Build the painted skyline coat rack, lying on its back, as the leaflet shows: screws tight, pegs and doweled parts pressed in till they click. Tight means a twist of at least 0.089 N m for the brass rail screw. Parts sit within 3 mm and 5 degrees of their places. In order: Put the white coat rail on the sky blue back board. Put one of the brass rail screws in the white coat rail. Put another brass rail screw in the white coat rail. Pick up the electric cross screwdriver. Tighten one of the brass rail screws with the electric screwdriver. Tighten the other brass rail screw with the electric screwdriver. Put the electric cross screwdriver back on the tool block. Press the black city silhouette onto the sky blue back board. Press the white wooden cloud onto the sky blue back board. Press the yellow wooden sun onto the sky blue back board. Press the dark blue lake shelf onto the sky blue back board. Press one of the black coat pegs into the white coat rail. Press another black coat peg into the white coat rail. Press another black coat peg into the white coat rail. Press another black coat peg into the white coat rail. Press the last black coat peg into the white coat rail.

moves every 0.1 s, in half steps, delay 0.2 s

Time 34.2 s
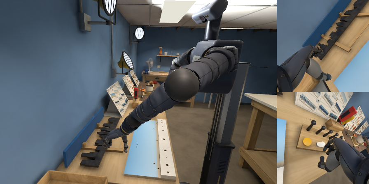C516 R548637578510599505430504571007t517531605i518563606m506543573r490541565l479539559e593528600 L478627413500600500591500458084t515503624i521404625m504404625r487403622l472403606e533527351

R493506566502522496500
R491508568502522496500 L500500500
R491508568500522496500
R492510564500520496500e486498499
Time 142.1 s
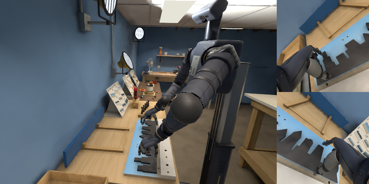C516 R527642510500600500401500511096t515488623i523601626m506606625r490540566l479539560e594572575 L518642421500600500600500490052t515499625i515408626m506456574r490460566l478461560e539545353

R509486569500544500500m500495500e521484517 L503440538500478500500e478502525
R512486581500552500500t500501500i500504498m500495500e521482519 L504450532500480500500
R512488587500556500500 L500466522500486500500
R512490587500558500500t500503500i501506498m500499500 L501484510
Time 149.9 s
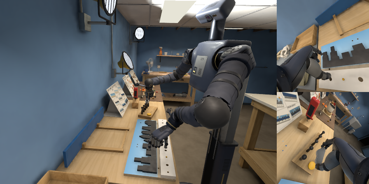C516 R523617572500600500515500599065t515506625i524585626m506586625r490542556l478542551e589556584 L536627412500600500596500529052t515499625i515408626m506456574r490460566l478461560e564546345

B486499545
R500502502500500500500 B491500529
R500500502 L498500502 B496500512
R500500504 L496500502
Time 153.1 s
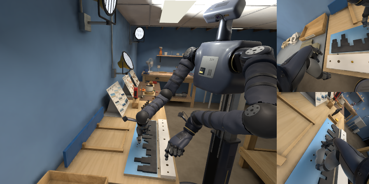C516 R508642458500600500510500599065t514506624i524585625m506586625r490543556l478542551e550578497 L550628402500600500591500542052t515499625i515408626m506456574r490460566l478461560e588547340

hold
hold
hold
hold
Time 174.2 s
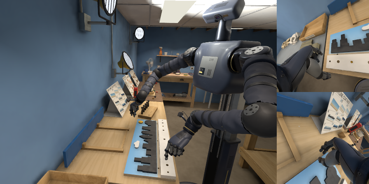C516 R495630523501600500453500588016t515531624i524562625m506562625r490540566l478539560e544550564 L550627402500600500591500542052t515499625i515408626m506456574r490460566l478461560e588547340

B505500491
B514500475
R498502502 B524499458
L492502501 B532498444
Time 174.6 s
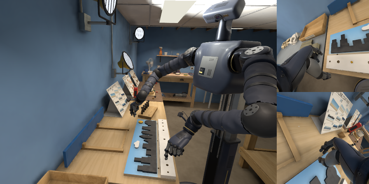C516 R495630525500600500455500589016t515531624i524562625m506562625r490540566l478539560e544550566 L548627403500600500592500540052t515499625i515408626m506456574r490460566l478461560e581547340

R494506504 L490502503 B537498437
B539498435
B537498438
B532498445
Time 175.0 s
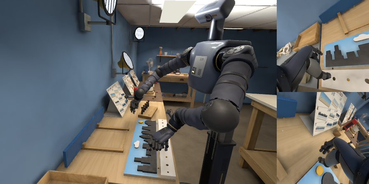C516 R493631544501600500470500595016t515531624i524562625m506562625r490540566l478539560e549550577 L524627415500600500597500524052t515499625i515408626m506456574r490460566l478461560e544547348

B525499458
B515499474
R502498496
R502496494 L506498494
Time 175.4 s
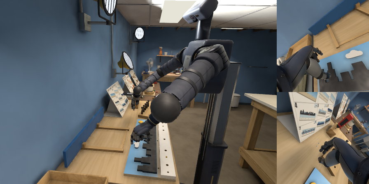C516 R494631561501600500485500599016t515531624i524562625m506562625r490540566l478539560e554550584 L505627429500600500600500509052t515499625i515408626m506456574r490460566l478461560e519547358

hold
hold
R498502502500498500500 L498502502
hold
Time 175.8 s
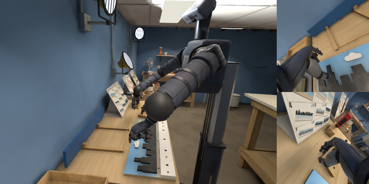C516 R495630561500600500486500599016t515531624i524562625m506562625r490540566l478539560e554550584 L505627429500600500600500509052t515499625i515408626m506456574r490460566l478461560e519547358

hold
hold
hold
hold
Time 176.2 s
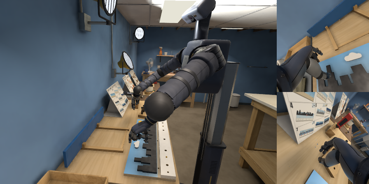C516 R494631562500600500485500599016t515531624i524562625m506562625r490540566l478539560e554550584 L504627429500600500600500509052t515499625i515408626m506456574r490460566l478461560e519547358

Ri500501500
Rt500494502i500509503m500495497
Rt500480503i498524503m499484482
Rt500466500i495534500m499481464
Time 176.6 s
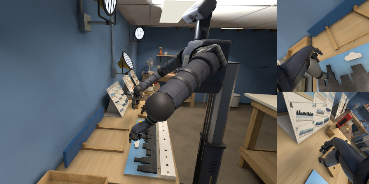C516 R494630562500600500485500599016t515531624i524563625m506562625r490540566l478539560e554550584 L505627429500600500600500509052t515499625i515408626m506456574r490460566l478461560e519547358

Rt500464497i495533496m500488459
Ri494521495m501497469
Rt500487497i495509497
Rm500501494
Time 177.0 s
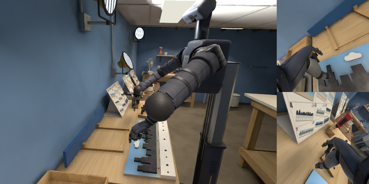C516 R494630562500600500485500599061t515496625i519600626m505543585r490540566l478539560e554550584 L505627429500600500600500509052t515499625i515408626m506456574r490460566l478461560e519547358

Ri499501500
Rm500500499
hold
hold
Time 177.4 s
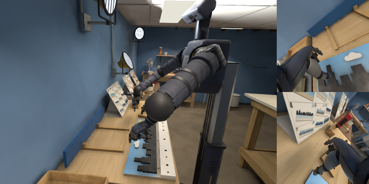C516 R494631562500600500485500599072t515488623i515606623m506544575r490540566l478539560e554550584 L505627429500600500600500509052t515499625i515408626m506456574r490460566l478461560e519547358

hold
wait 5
R488498495500492500500t500510502i500496502 L478498498t500497500i500502500
R477496488502484500500t500518502i500488502 L454496499500502502500t500490500i500510500
R461494481502476500500 L426496497500504504500t500490500e486476499
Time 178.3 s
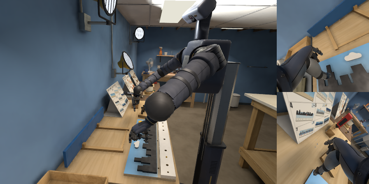C516 R494630562500600500484500599072t515488623i515606624m506543575r490540566l478539560e554550584 L504627429500600500600500508052t515499625i515408626m506456574r490460566l478461560e519546358

R450492475504470500500t500512500i500487500 L406496496500506504500t500490500i500509500e482470503
R440490472504466502500t500511500i500489500 L396494495500506504500t500491500i500509500e482470505
R438490470504462502500t500513500i500489500 L394492495500506506500t500491500i500511500e481474509
R436490472504462502500t500514500i500488500 L392490497500506506500t500491499i500511499e479478513
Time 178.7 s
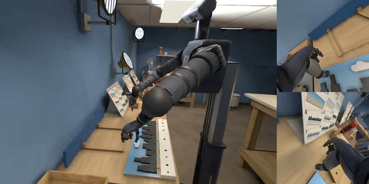C516 R485629557500600502465498594045t515507625i515590626m506543575r490540566l478539560e549550581 L487627429498600500600502505035t515488625i515419626m506456574r490460566l478461560e515540358

R434490471502464502500t500510500i499489500 L392490497500506506500t500492499e479482517
R432490473502464502500t500507500i499488500 L392492497500506506500t500495499i500509498m500500499r500500499l501500499e479484521
R430490473502464504500t500501499i500497499m500500499 L392492497502506506500t499500500i500501500m499500500r500500501l501500500e478486525
R430492473504464504500t501508498i501490498m500500498r500500498l501500498 L392492497502504504500t500497499i500504499m499500500r500500499e478488529
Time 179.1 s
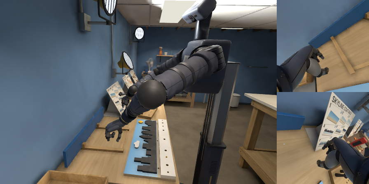C516 R470627551498600504441496580023t515521625i515576626m506543574r490540566l478539560e542549577 L463625427494600500600506501019t515477624i515431625m506456574r490460566l478461560e511536362

R430492475504462504500t500500499i500497500m500501500r500499500l501500500 L392492497500504506500t501486497i502513497m500500498r500500498l500499498e475492536
R430492475502462504500t501506499i501491499m500500499r500500499l501500499 L394492497500506506500t500498500i500501500m501500500r499500500l500499500e475494542
R429492479502464504500t500498501i500501501m500500501r500500501l500500501 L394494495500506506500t501492499i501506499m501500499r500500499l500500499e475498548
R429492479502464504500t500503500i500496499 L398496495500504506500t499507502i498490502m500500502r500500501l500500501e476500555
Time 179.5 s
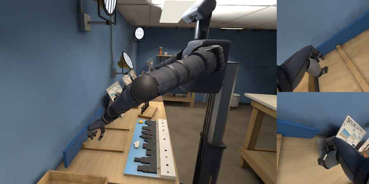C516 R454625545494600506421492560016t515526623i515569625m506544573r490540565l479539559e536548573 L439624427490600500599510497006t516469622i517440623m506456573r490460565l479461558e505534370

R429494479500464504500t499497501i499503501 L410498496500504504500r500500501e478504557
R427492479500464506500 L432496497500502504500e485504547
R429494479500464506500 L456498497500502504500
R435494482500464504500t500499500 L478500498
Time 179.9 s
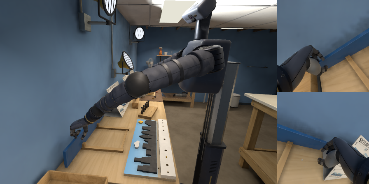C516 R438624540491599504407490536014t515526624i515567625m506543574r490540566l479539559e529546567 L418622426488599501599513493014t515474624i515432625m506456574r490460566l479461559e500534382

R441494484500468504500
R455494487500478504500
R470496492500486504500
R486498497500492502500
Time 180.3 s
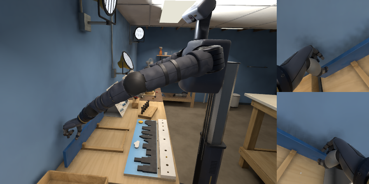C516 R424623536487599502402487512017t515524624i515569626m506543574r490540566l479539559e522544559 L413622426486599501599514492016t515475624i515431625m506456574r490460566l479461559e500535384

R496498500
hold
hold
hold
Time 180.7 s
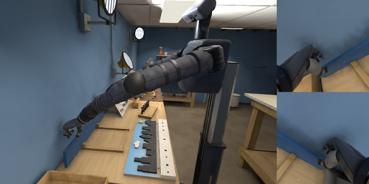C516 R421622535486599501401486507017t515524624i515569626m506543574r490540566l479539559e521544558 L413622426486599501599514493016t515475624i515431625m506456574r490460566l479461559e500535384

R502514500 L502514498
R502530500 L502528498
R502536500 L502536500
R500534500 L500534500
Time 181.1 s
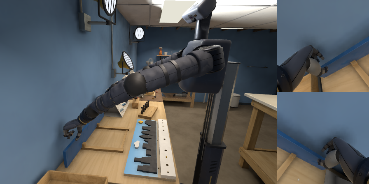C516 R422625535486599501401486507017t515524624i515569626m506543574r490540566l479539559e521546556 L414625426486599501599514493016t515475624i515431625m506456574r490460566l479461559e500537385

R500530502 L500530500
R502524498 L502522500
R502512500 L502512498
hold
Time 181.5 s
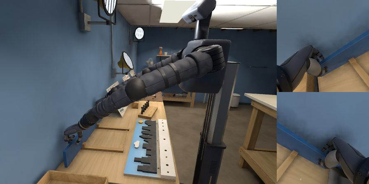C516 R422632536486599501401486507017t515524624i515569626m506543574r490540566l479539559e521549552 L414632426486599501599514492016t515475624i515431625m506456574r490460566l479461559e501542389

hold
R500500500t500504500i500495500 Lt500495500i500503500
Rt500505500i500494500 Li500504500
Ri500494500 L500500500t500495500i500504500
Rt500504500i500494500 Lt500496500i500504500
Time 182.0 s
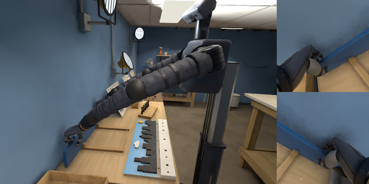C516 R422632535486599501401486507014t515526624i515567626m506543574r490540566l479539559e521550552 L414632426486599501599514493014t515473624i515432625m506456574r490460566l479461559e501542389

Rt500504500i501494500 Lt500496500i500504500
Ri501494500 Lt500496500i500504500
Rt500504500i500498499 Lt500496500i500505500
Rt500504500 Lt500501500i500505500
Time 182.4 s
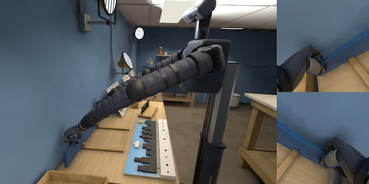C516 R422632535486599501401486507006t515531624i516560626m506543574r490540566l479539559e521550552 L414632425486599501599514493006t515468624i515437625m506457574r490460566l479461559e501542389

Rt500507498i501489497 Lt500499500i500501500
Rt502522491i505474489m500500497r500500497l500500498 Lt502484494i503515494m500500498r500500499l500500499
Rt504535482i508462479l501500497 Lt504468486i506528486m500500497r500500497l500500497
Rt505539479i508461476m500500497r500500497 Lt506460478i508536478l501500497
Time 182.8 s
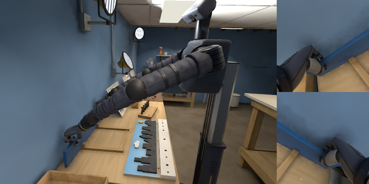C516 R422632535486599501401486507003t515533624i516558626m506543574r490540566l479539559e521550552 L414632426486599501599514493005t515467625i515440626m506456574r490460566l479461559e501542389

Rm500500497r500500497l501501497 Lt505462479m500500497r500500497
Rm500500497r500500497 Lt505462480i508536479m500500497r500500497l501499498
Rt505537481i508461476m500500497r500500497l500500498 Lm500500497l501499498
Rm500500497r500500497l500500498 Lm500500497r500500497l500500498
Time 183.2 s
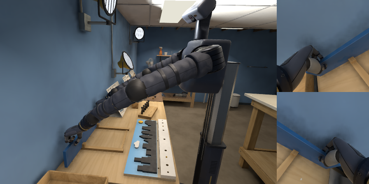C516 R422632536486599501401486507001t515535624i516557626m506544570r490540562l479540556e521550552 L414632425486599501599514493000t515464624i516441625m506456571r490460563l479461556e501542389

Lm500500497r500499497l500500498
R500496500t505537480m500500497r500501497l500501498 L500496500
R500482500e497486514 L500482500m500500497r500499497l500499498
R502464500m500500497l500501498e500476528 L502464500
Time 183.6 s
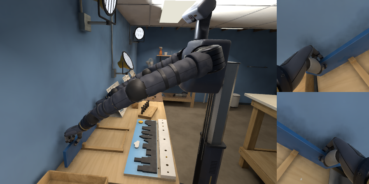C516 R422632536486599501401486507001t515534624i516557626m506544567r490540559l479540553e521550552 L414632425486599501599514493001t515464624i516441625m507456567r490460559l479460554e501542389

R514448499 L514448499e495458462
R532442496m500501498r499501499l500501499 L532442498m500499498r500499499l500499499
R561456494 L559456494
R589478492500502498500 L583478494
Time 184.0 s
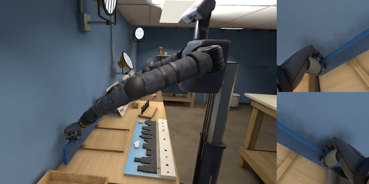C516 R423625535486599501401486507001t515534624i516557626m506544564r490541557l478541551e523544561 L415625425486599501599514493001t515464624i516441625m507456565r490459557l478459552e501535381

R599492491r500502499 L593492492500502498500t506462479m500500499r500499499e529492434
R599496491 L593498492e528490442
R599500491498500498500e553496548 L591500492500502498500e530496448
R599502491498502496500e551496542 L593502492e531502450
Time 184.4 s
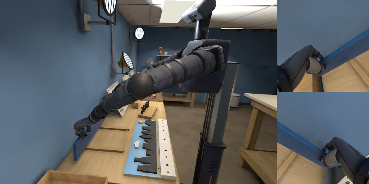C516 R442620534486599502401486508002t515534624i516557626m506545563r490543556l478542551e536544575 L433620424486599501599514492001t515464624i516441625m507455563r490458556l478458551e507532366

R599502489e550498537 L593500492500502498500e533502454
R599500489e550498533 L595500490e533504458
R599500489500500498500e550496529 L595500492500502498500e533504462
R599500491e550498527 L597502493e532506466
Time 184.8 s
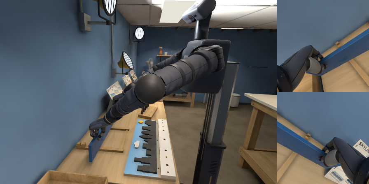C516 R463620532487599501401487510002t515534624i516557626m506545563r490543556l478542551e547543584 L453620422487599501599513491001t515464624i516441625m507455563r490458556l478458551e514533356

R599500491e548496525 L595500492e532506468
R597502491e547496521 L595500492e532508470
R597502491e545496519 L595500492e534510474
R597502491e545496517 L597500493e534512476
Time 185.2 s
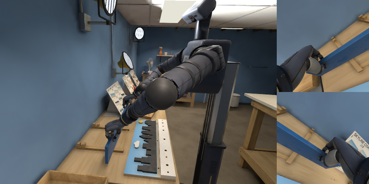C516 R484620530487599501401487510002t515534624i516557626m506545563r490543556l478542551e558543590 L474620421487599501599513491001t515464624i516441625m507455563r490458556l478458551e521535349

R597500491e543496515 L597500493e532512478
R597502491e541496513 L597502493e531514482
R597504491e539496511 L595504492e531516484
R597504491 L595504492e529520488
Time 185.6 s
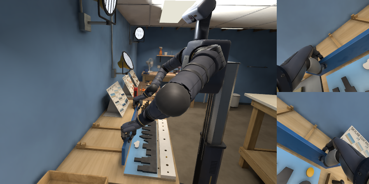C516 R505620529488599501401488510002t515534624i516557625m506545563r490543556l478542551e568542593 L494620419488599501599512491001t515464624i516441625m507455563r490458556l478458551e529538344

R597506491 L595506492e529522490
R595508490 L597508493e528526494
R591508490 L593510494
R585510492 L585510494e543534491
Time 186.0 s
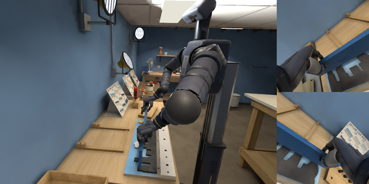C516 R526621527488599501401488510002t515534624i516557625m506545563r490543556l478542551e576541595 L515621417488599501599512490001t515464624i516441625m507455563r490458556l478458551e535542342

R565508494 L564506496
R542506495 L542504497
R520502497 L520504499
R508502499 L506502500
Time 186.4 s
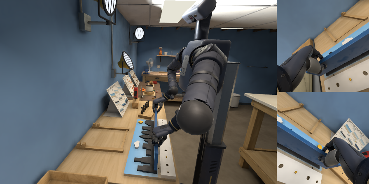C516 R541623526488599501401488510002t515534624i516557625m506545563r490543556l478542551e581542595 L530623416488599501599512491001t515464624i516441625m507455563r490458556l478458551e541547341

L502500502
hold
hold
hold
